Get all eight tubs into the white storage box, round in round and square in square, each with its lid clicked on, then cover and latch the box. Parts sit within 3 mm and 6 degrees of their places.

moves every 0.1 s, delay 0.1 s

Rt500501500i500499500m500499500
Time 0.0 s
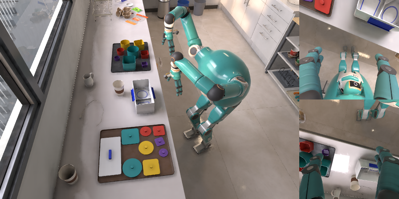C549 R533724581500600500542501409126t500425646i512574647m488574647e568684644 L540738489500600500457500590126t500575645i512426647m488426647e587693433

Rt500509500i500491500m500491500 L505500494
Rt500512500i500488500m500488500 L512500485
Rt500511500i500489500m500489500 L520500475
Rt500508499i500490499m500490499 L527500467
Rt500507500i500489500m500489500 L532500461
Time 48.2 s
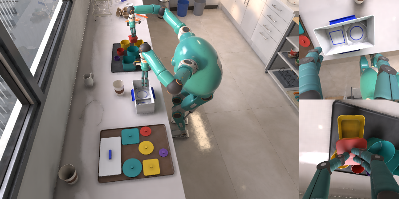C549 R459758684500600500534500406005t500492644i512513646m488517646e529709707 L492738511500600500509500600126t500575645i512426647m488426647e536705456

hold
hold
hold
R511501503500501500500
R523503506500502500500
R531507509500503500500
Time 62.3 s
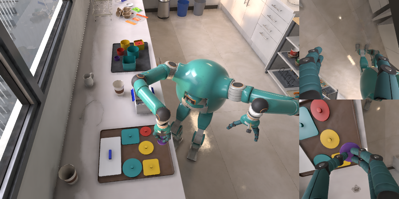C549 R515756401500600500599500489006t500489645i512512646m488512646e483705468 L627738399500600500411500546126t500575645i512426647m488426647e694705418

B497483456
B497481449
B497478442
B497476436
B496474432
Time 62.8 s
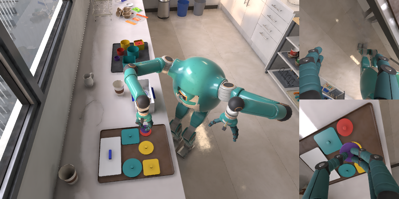C549 R484756426501600500595500469006t500489645i512511646m488512646e465705502 L593738402500600500422500563126t500575645i512426647m488426647e659705407

B495473428
B495471424
B495470421
B495470419
B494470419
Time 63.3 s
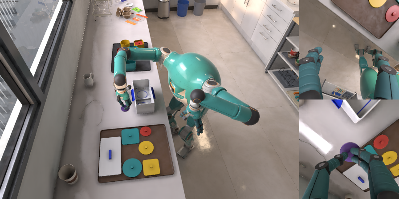C549 R454756467501600500584499446006t500489645i512511646m488512646e455705541 L553738416500600500441500580126t500575645i512426647m488426647e622705403

B494469419
B495470420
B495471421
B495471424
B496472428
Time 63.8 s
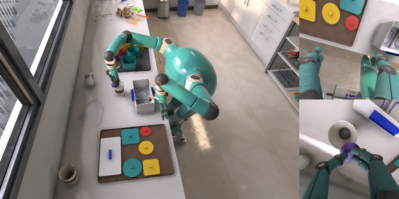C549 R433756524501600500563499423006t500489645i512511646m488512646e457705594 L512738445501600500468500595126t500575645i512426647m488426647e574705412

B496475433
B496477437
B497479443
B497481450
B498483457
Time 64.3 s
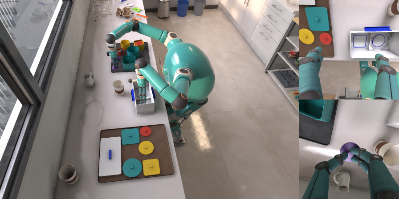C549 R429756573501600500542499409006t500489645i512511646m488512646e470705635 L486738477500600500493500600126t500575645i512426647m488426647e538705430

B498486464
B499490472
B499493481
B499496489
hold
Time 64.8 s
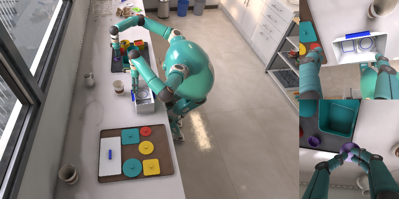C549 R432756598501600499530499405006t500489645i512511646m488512646e480705654 L476738495500600500505500600126t500575645i512426647m488426647e522705442

hold
hold
hold
hold
hold
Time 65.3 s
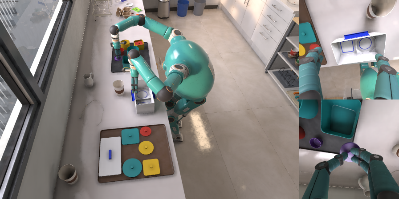C549 R432756599501600500530500405006t500489645i512511646m488512646e481705655 L476738496500600500506500600126t500575645i512426647m488426647e521705442

hold
R495504509500496500500
R490508519500492500500
R486511528500489500500
R483513533500486501500
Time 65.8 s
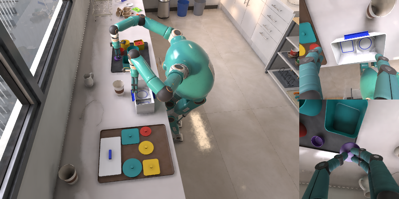C549 R430758603501600500535500406006t500489645i512511646m488512646e481707657 L476738496500600500506500600126t500575645i512426647m488426647e521705443

R480516538500484501500
R479517541500483501500e503511514
R479517541500483501500e502509511
R480518539500484501500e502511509
R485521529500488500500e499514505
